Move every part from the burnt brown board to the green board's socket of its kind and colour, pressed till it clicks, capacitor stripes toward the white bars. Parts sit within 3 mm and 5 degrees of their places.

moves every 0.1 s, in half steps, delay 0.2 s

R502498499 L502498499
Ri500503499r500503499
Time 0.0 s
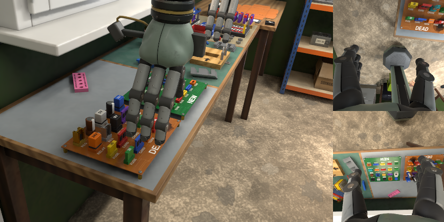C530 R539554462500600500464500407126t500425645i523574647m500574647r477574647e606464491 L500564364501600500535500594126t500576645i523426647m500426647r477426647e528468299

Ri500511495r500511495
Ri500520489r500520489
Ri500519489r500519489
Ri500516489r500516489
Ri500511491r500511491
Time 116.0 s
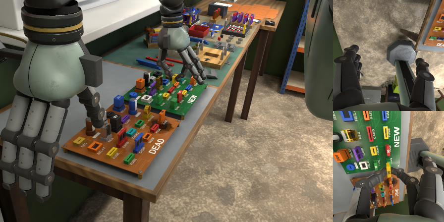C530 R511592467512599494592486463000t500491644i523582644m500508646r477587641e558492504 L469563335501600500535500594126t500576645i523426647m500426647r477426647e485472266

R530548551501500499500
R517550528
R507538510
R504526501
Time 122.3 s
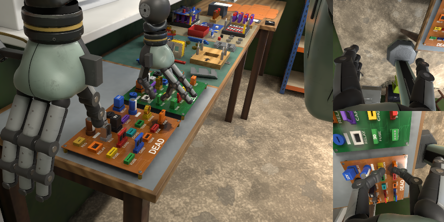C530 R498599445509599496592490462014t500484644i523598633m500515646r477600631e537496492 L469563335501600500535500594126t500576645i523426647m500426647r477426647e485472266

R450500409r500503497
R452502413
R459508423501502501500
R471518444
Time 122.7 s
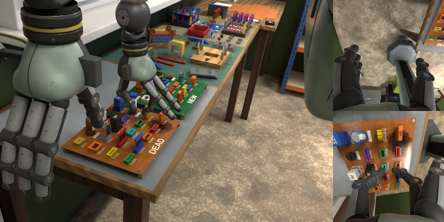C530 R485599422509600496592490462014t500484644i523599632m500515646r477601631e522497477 L469564335501600500535500594126t500576645i523426647m500426647r477426647e485472266

R485528467i500504496
R493528487
R501520499
R503510503
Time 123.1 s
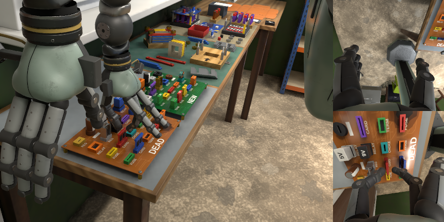C530 R478603409509600497592491461014t500484644i523600632m500515646r477601631e514501465 L469564335501600500535500594126t500576645i523426647m500426647r477426647e485472266

hold
hold
hold
hold
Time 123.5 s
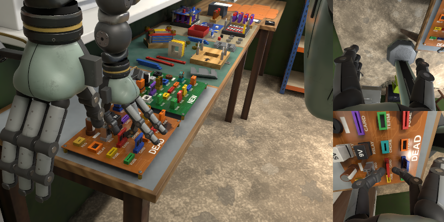C530 R478606409508600496592491462014t500484644i523600631m500515646r477601631e513503464 L469563335501600500535500594126t500576645i523426647m500426647r477426647e485472266

hold
R504498504
hold
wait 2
R501500501t500502500i500503498m500497500r500502498
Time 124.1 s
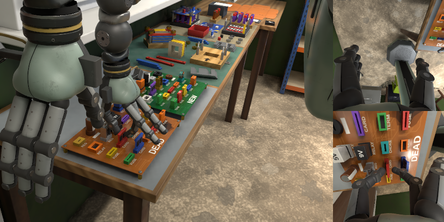C530 R478606409508600496592491462014t500484644i523600631m500515646r477601631e513503465 L469564335501600500535500594126t500576645i523426647m500426647r477426647e485472266

R501502501499498501500t500504500m500496500
R503502503m500496500e500496497
Rt500504500m500496500
Rt500504500m500496500
Rt500504500m500495500
